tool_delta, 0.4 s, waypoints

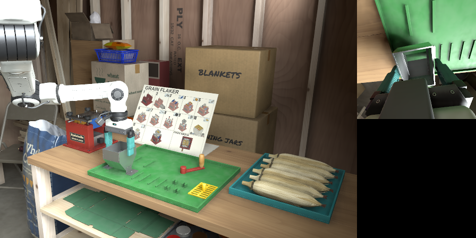R -220 451 1153, 0 100 0, 88 0 -48, 94. Base. Camera 544, 0 27 96, 100 -2 0

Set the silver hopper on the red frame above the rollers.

R500501500500500500460 B500500500
